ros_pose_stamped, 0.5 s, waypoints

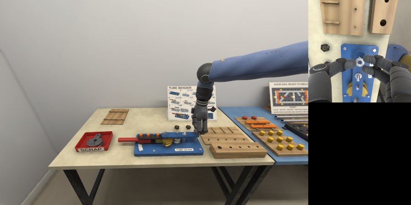R 747 -83 121, 1 -1 -100, -96 -28 0, 15, tips 0 -20 159, 15 17 160, -15 17 160. Base. Camera 145 20 584, 86 24 -44, 26 -97 0
pose: {position: {x: 0.7470, y: -0.0835, z: 0.1215}, orientation: {x: 0.799, y: -0.601, z: 0.004, w: 0.000}}
gripper: {position: 0.0150}
thumb: {thumb_x: 0.0000, thumb_y: -0.0202, thumb_z: 0.1585}
index: {index_x: 0.0152, index_y: 0.0174, index_z: 0.1597}
middle: {middle_x: -0.0152, middle_y: 0.0172, middle_z: 0.1597}
base: {forward: 0.0000, left: 0.0000, turn_left: 0.000}

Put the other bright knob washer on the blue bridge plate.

pose: {position: {x: 0.7467, y: -0.0832, z: 0.1196}, orientation: {x: 0.799, y: -0.601, z: 0.001, w: 0.000}}
gripper: {position: 0.0003}
thumb: {thumb_x: 0.0000, thumb_y: -0.0162, thumb_z: 0.1565}
index: {index_x: 0.0152, index_y: 0.0155, index_z: 0.1588}
middle: {middle_x: -0.0152, middle_y: 0.0154, middle_z: 0.1590}
base: {forward: 0.0000, left: 0.0000, turn_left: 0.001}
